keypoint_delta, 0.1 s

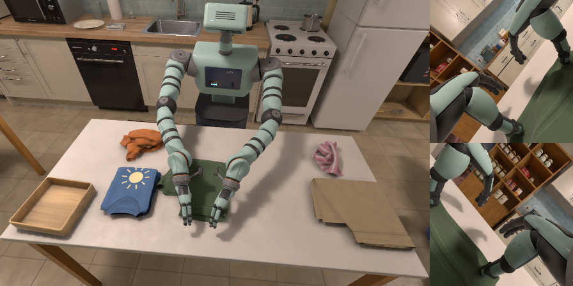R -80 751 395, 6 91 -40, 13 -41 -90, 66, tips 13 0 105, 18 78 106, 3 78 105. L 24 750 385, -16 91 -37, 36 41 84, 66, tips 13 0 104, 18 -78 106, 3 -79 106. Base. Camera 1610, 2 70 72, 100 -2 0

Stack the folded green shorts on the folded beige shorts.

R500500500501498496500502504t500500500i500500500m500500500 L500499501502502503499499496t500500500i500500500m500500500 B500500500
